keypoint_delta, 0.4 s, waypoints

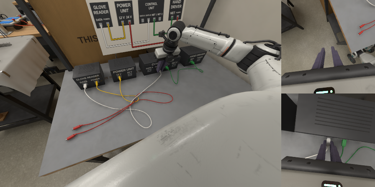R 130 401 519, -8 97 25, 95 0 32, 15. L -526 291 18, -2 96 27, 100 0 6, 26. Base. Head -29 52. Camera 452, 0 79 62, 100 0 0

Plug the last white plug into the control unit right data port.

R495500512508500504494500500 L500500501500501499500501499 B500500500
